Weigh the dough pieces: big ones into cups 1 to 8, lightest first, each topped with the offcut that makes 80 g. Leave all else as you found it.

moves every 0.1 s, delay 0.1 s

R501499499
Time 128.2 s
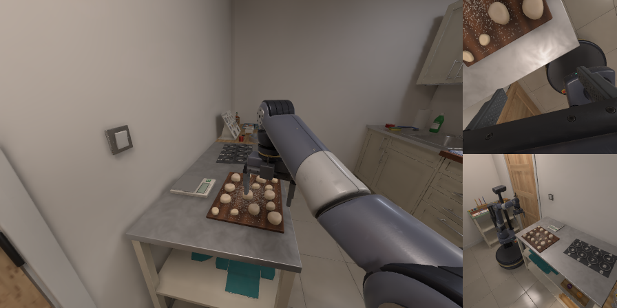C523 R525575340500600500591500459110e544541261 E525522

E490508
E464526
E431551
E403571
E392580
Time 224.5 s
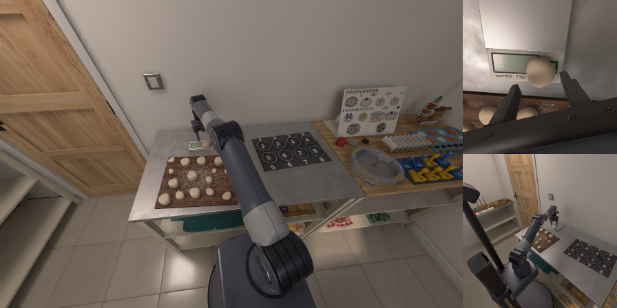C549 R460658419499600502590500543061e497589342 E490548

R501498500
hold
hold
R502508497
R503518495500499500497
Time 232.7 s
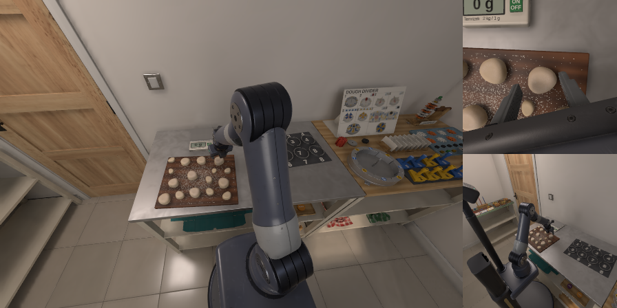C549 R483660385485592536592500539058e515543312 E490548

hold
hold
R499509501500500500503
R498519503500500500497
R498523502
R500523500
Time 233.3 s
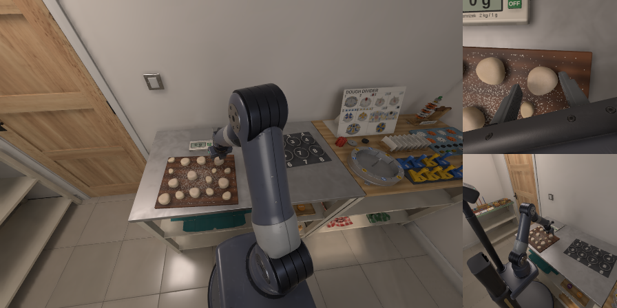C549 R483664386485592536592500539058e513545314 E490548

R501519499
R501514500
R501507499500500500497
hold
R500500499500500500497
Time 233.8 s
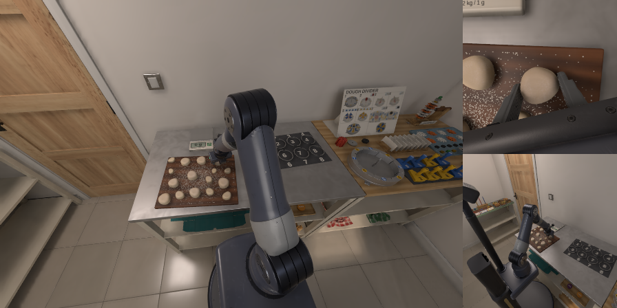C549 R482673386485592536592500539054e511550320 E490548

hold
R501500500500500500497
R501500500500500501497
R501500499500500501497
R501500499500500500497
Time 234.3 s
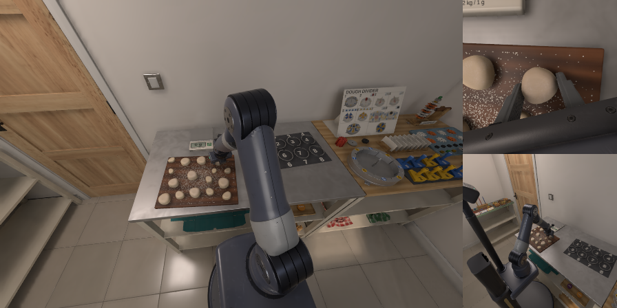C549 R482673386485592536592500539050e511550320 E490548

R501500499500500500497
R501500499500500500497
R501500499500500500497
R501500499500500500497
R501500499500500500497
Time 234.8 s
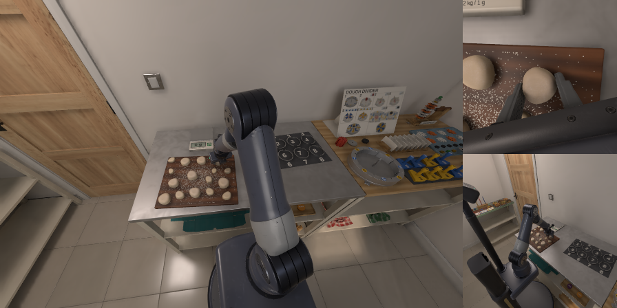C549 R482673386484592536592500539046e511550320 E490548

R501500499500500500497
R501500499500500500497
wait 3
R500488501
R498476505
R492470517500498500500
R486471528500494500500
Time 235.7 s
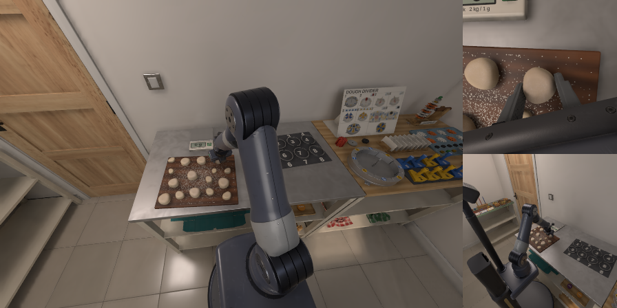C549 R481667388484592536592500539045e512547317 E490548

R483479534500489500500
R482488535500485500500
R482495535500483500500
R482497536500482500500
R482499535500483500500
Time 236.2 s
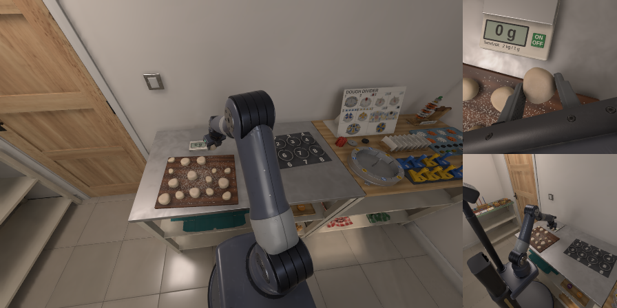C549 R472659405477592531582500558045e511553324 E490548

R481499535501483501500
R481499535501483501500
R482500536501483500500
R483502536500486500500
R484504535500491501500
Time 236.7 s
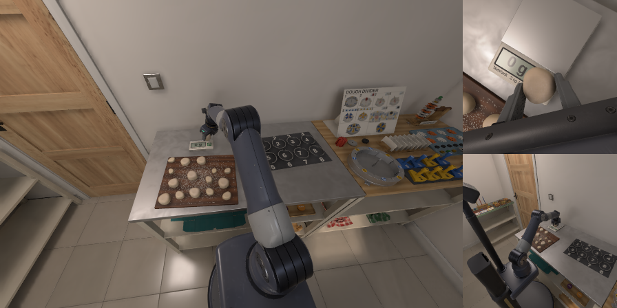C549 R462659424469592522558500581045e507572338 E490548

R487507527501496501500
R491509518
R495505509
R499501503501500500500
hold
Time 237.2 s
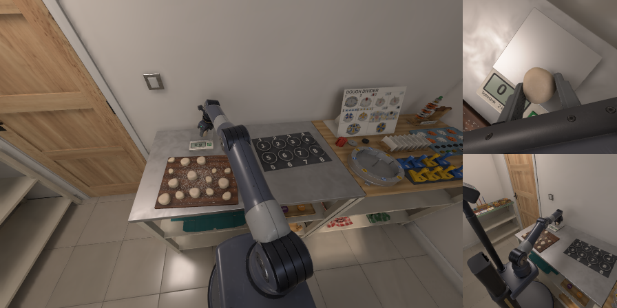C549 R455664437466592519551501586045e504595347 E490548

hold
R502504499
R502509499
R501509499
R501507500
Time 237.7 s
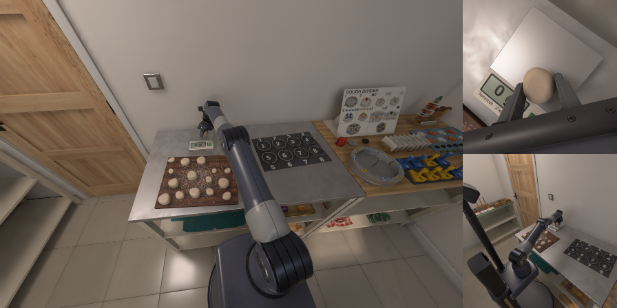C549 R455666437467592520551500586045e504596347 E490548

R501504500
R501501499500500500518
R501499499
hold
hold
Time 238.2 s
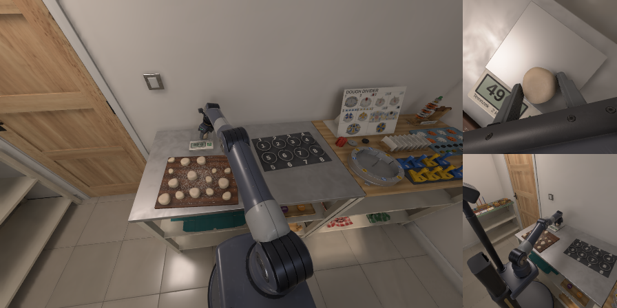C549 R455669437467592520551500586062e504597348 E490548

hold
hold
hold
hold
hold
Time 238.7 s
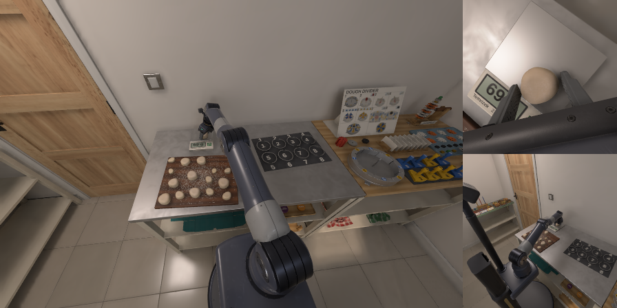C549 R455669437467592519551500586063e504597348 E490548

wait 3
R500499499500500501497
hold
R501500499500500500497
hold
R501499499501500500497
hold
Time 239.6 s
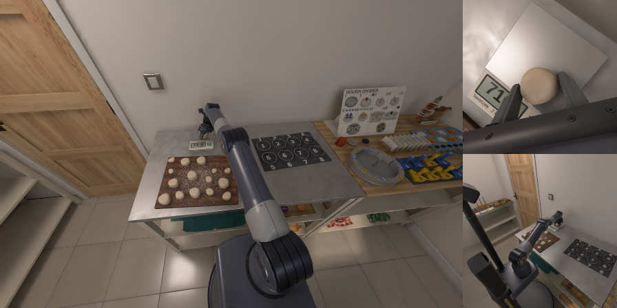C549 R455669437466592520551500586054e504597348 E490548

R501499499500500500497
R501499499
R501499499500500500497
hold
R501499499500500500497
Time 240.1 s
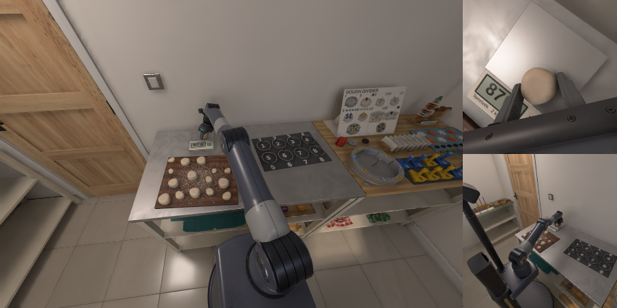C549 R455669437466592520551500586051e504597348 E490548

R501499499500500500497
R501499499500500500497
R501499499500500500497
R501499499500500500497
hold
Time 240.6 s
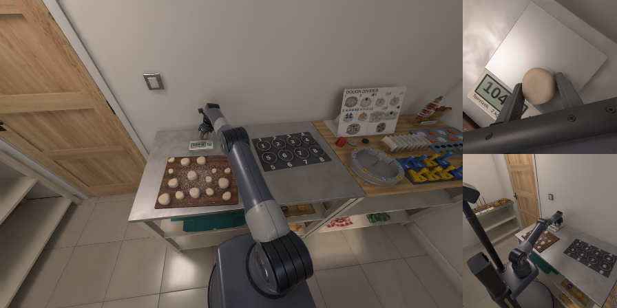C549 R455669437466592520551500586048e504597348 E490548

hold
hold
hold
hold
hold
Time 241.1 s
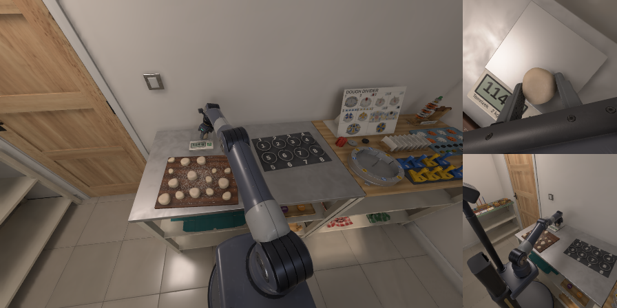C549 R455669437466592520551500586047e504597348 E490548

hold
hold
R502488496
R505478491
R510476481500502500500
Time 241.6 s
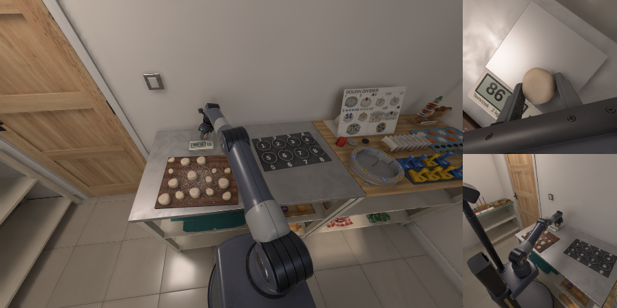C549 R456668436467592520551500586047e504595347 E490548

R515482470500505500500
R518487465500509500500
R519492465500514500500
R519497465500516500500
R519499465500517500500
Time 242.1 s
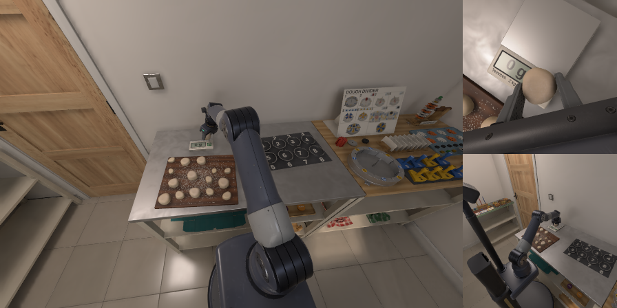C549 R463659422469592525562500578047e508568336 E490548

R519500465499517500500
R518500465499517500500
R518500465500517500500
R519500465500517500500
R520502465500514500500
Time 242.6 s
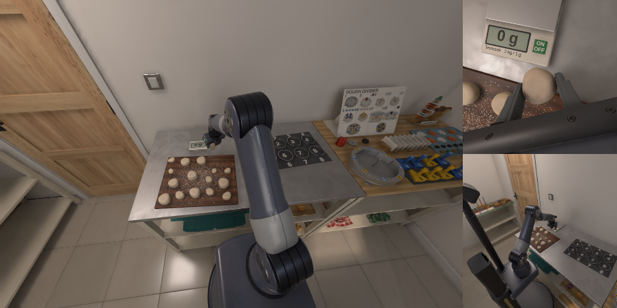C549 R473659403479592533584500554047e511552322 E490548

R519504464500511500500
R515507470499507500500
R511510478
R507509488
hold
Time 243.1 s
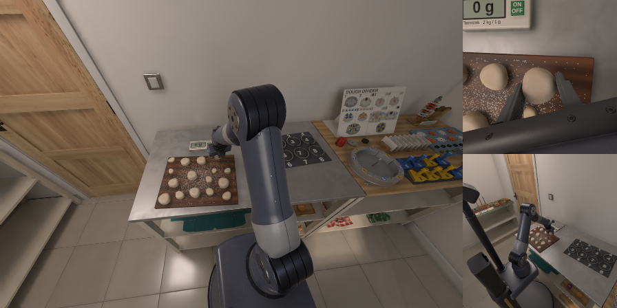C549 R482662387485592536592501538047e513545314 E490548

R501500499
hold
hold
R500507499
R500517499
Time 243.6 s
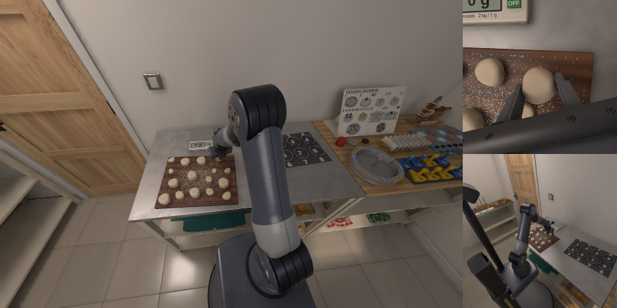C549 R482664386485592536592501538047e513545314 E490548

R501520500
R501517500
R501511499
R500505499501500500513
hold
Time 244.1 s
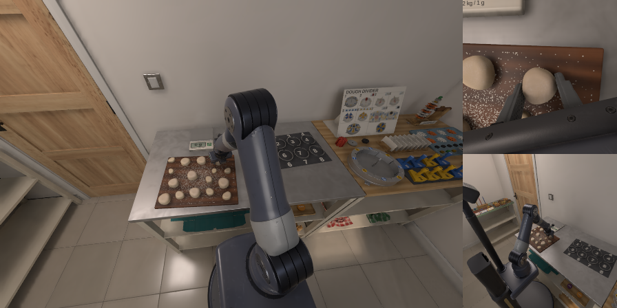C549 R482673386485592536592500538047e511550319 E490548

hold
hold
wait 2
R501486499
R499473497
R490466489500498500500
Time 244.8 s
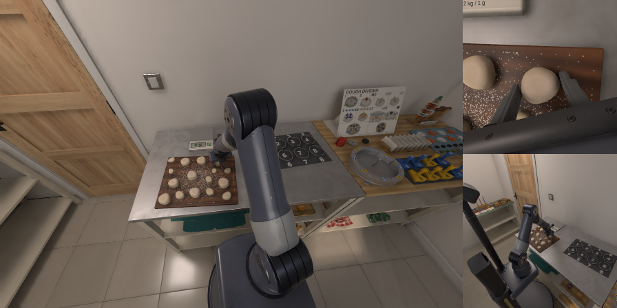C549 R482671386485592536592500539060e511549318 E490548

R480467479500495500500
R470478471500491500500
R464491465500488500500
R462499463500487500500
R461499462500486500500
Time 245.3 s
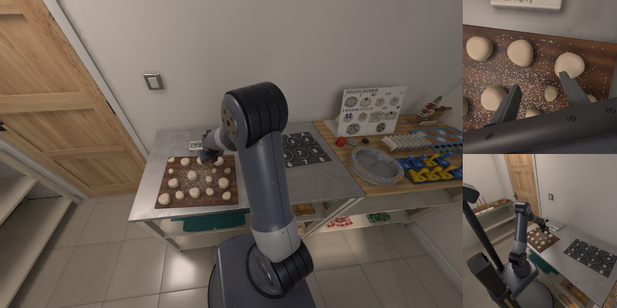C549 R470658374481592534587500550060e510541305 E490548

R461499462499486500500
R461499462499486501500
R461500462500486501500
R461500462500486500500
R461499462500486500500
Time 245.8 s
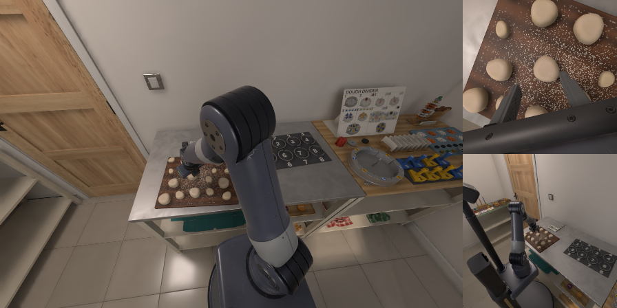C549 R448658353472592528571500570060e503540297 E490548

R462499462499486501500
R464500464499487501500
R468501468500490500500
R475502474500494500500
R482503481
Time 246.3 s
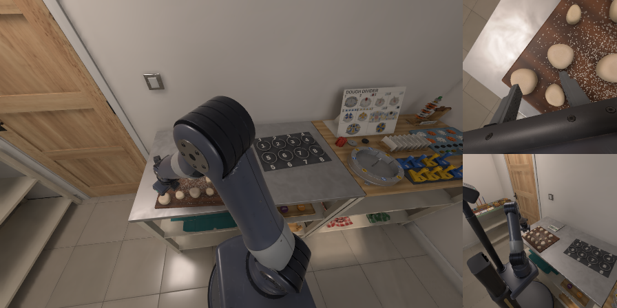C549 R428658334467592521552500585060e495541291 E490548

R491502491500499501500
hold
R501500500
hold
hold
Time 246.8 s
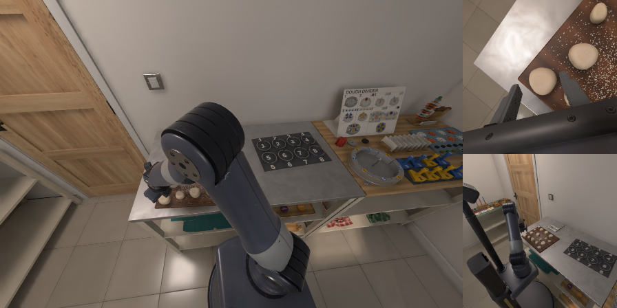C549 R423659328466592520550500587060e492542289 E490548

hold
hold
R502499501
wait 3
R500509500
R499519500500500500497
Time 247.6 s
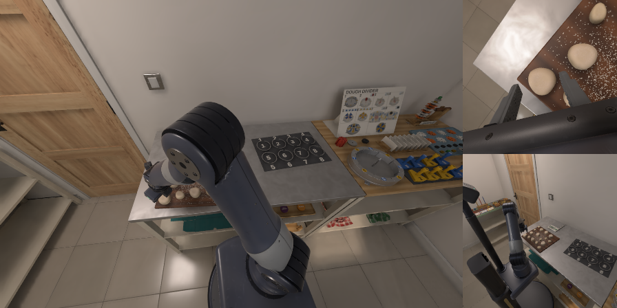C549 R423659329466592520550500587060e492542289 E490548

R499524500
R500523500500500500497
R501519500500500500497
R501514499500500500497
R501507499500500500497
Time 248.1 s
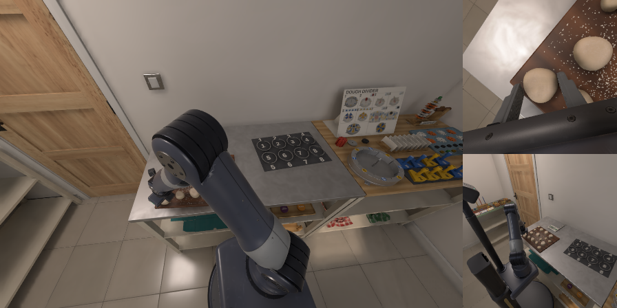C549 R423671329466592520550500587054e485548293 E490548

hold
R501501500500500500497
R501500500500500500497
R501500500500500500497
R501500500500500500497
R501500500499500500497
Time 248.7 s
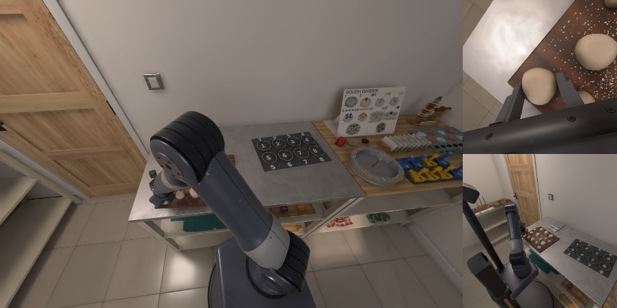C549 R423673329466592520550500587049e484548294 E490548

R501500500499500500497
R501500500500500500497
R501500500500500500497
R501500500500500500497
R501500500500500500497
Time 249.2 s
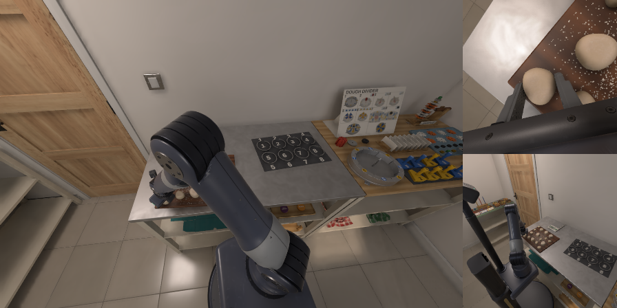C549 R423673329466592519550500587046e484548294 E490548

R501498500500500500496
R502486503500500500508
R504473508
R509469523
R513473538
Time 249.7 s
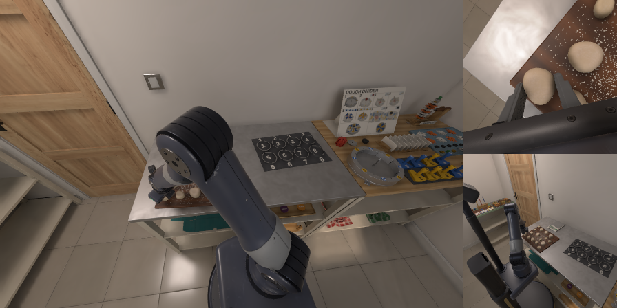C549 R424665332466592519550500587044e488546293 E490548

R516482548
R517490551
R517496552
R518498553
R518499553501501500500
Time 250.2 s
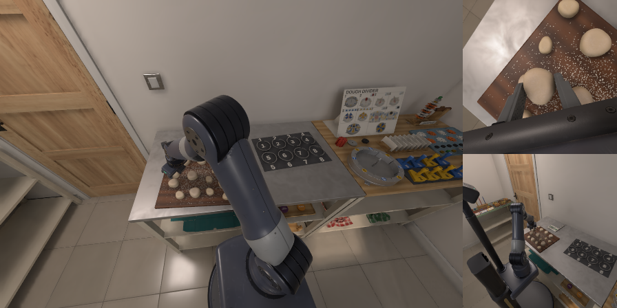C549 R432659359466592519550500587044e495546303 E490548

R518500553
R518499553
R518499553
R518499553
R518499552
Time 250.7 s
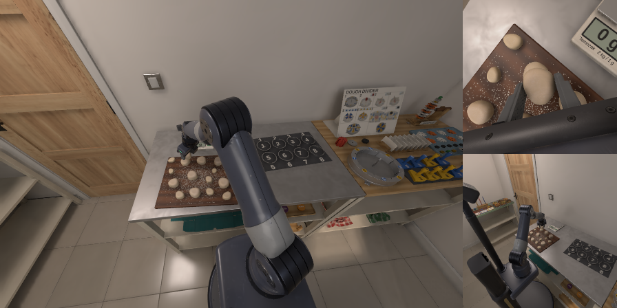C549 R441659388466592519550500587044e498554318 E490548

R518498553500501500500
R518499553
R518499552
R518499551
R517501550
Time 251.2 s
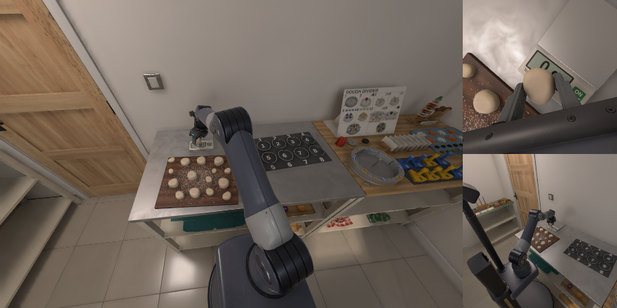C549 R450659417467592519551500586044e502569334 E490548

R516504547
R512508536
R508510523
R504506511
hold
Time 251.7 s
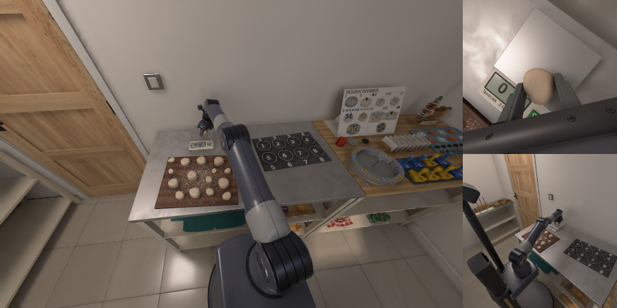C549 R456664437467592519551500586044e504595347 E490548

hold
hold
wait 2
R500499498
hold
hold
